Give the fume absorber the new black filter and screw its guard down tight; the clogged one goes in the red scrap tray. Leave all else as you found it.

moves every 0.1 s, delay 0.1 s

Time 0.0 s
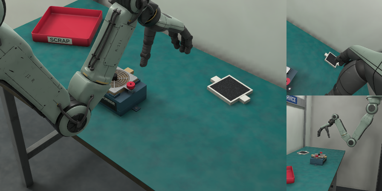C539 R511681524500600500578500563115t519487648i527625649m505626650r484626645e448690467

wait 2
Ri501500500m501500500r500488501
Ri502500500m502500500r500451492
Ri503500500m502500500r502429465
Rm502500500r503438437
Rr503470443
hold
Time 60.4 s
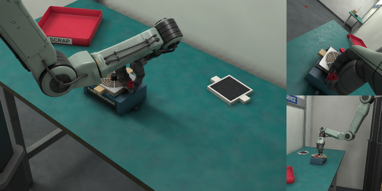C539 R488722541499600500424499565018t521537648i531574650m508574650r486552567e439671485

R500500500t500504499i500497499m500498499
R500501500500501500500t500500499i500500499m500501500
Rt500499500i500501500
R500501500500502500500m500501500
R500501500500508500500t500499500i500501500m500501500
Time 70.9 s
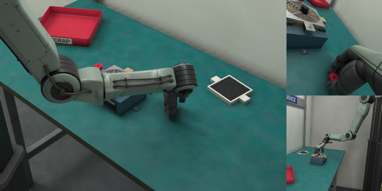C539 R521742530500600501503499600019t520536648i531573650m508574650r486552568e444670478

R500503500t501512497i498492498m500494498
Rt501515496i498491497m500493497
hold
Rt501507499i499496499m500497499
Rt501500500i500501500m500500501
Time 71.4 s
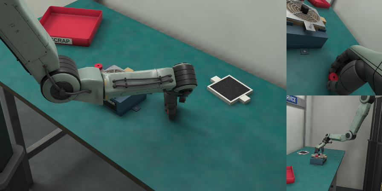C539 R521742530500600500503500600018t520536648i531573650m508574649r486552568e444670478

R500503500500499500500t500499500m500501500
Rt500499500i500501500
Rt500498500i500501500m500501500
Ri500502500m500501500
Rt499493500i500506500m500506500r500500501
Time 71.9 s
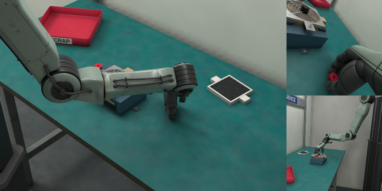C539 R521742530500600500502500600020t521535648i531574650m508576650r486552568e444670478

Rt499488501i500513500m500511500r500498505
R499501500t499486501i499514500m500512500r500499506
R499497500t499487501i499513500m500510500r500499506
R499493500500501500500t499490500i500503500m500502500r500499506
R499487500t500499500i500497500m500498500r500498505
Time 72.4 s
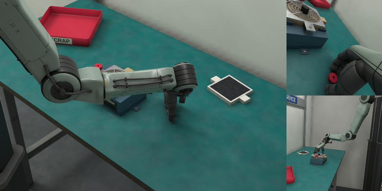C539 R521742530500600500502500600046t519523649i530589650m508588650r486551573e444671478

R496481502500503501500t500505500m500496500r500498505
R492474505500508501500t500507500i500497500
R486471509500513500500t500505500
R480472512500518500500
R476473515500522500500
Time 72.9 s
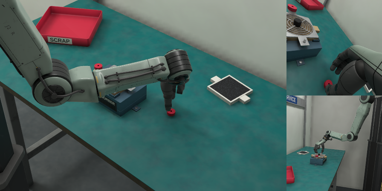C539 R518731532500600500514500599040t519526649i531586650m508585650r487548580e436673477

R473476516500524500500
R473479516500525500500
R474483516500524500500
R474485516500524500500
R474487516500524501500
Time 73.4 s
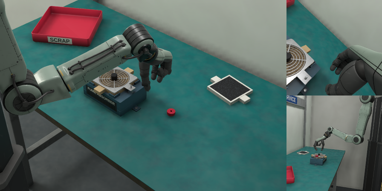C539 R505719539500600500552500585040t519527649i531585650m508585650r487548580e416677473

R475488516500523501500
R475490516500523500500
R475491516500523500500
R474492516500524500500
R474493516500524500500
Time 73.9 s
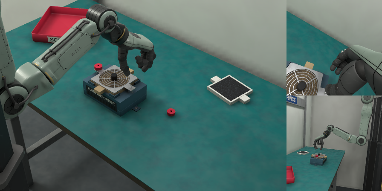C539 R491712548500600500584500554040t519527649i531585650m508585650r487548580e408678470

R474494517500525501500
R473496518500526501500
R471498519500527501500
R470501519500528501500
R470504519500528501500
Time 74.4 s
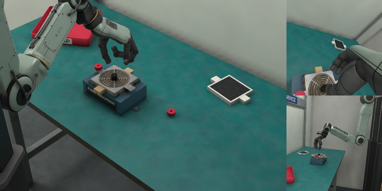C539 R476709557500600500600500509040t519527649i531585650m508585650r487548580e410678477

R471508518499527501500
R474514516499524501500
R481518513499518502500
R489519507500510502500
R495517503500505501500
